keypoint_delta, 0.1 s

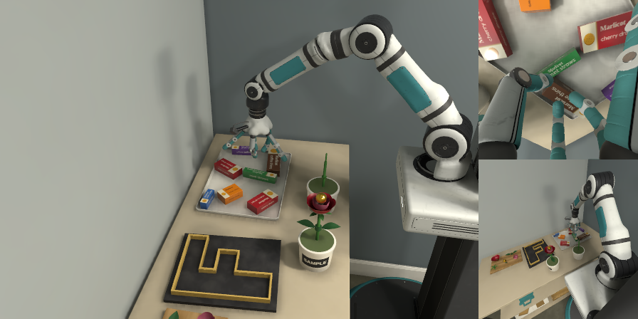R 42 874 1313, 0 100 0, 37 0 93, 34, tips 0 -25 146, 113 -37 129, 15 20 147, -15 20 147, -113 -36 129. Base. Camera 1001, -2 57 82, 100 3 0

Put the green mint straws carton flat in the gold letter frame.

R500537500502500505499500497t500500501i500500500m500500500r500500500l500500500 B500500500
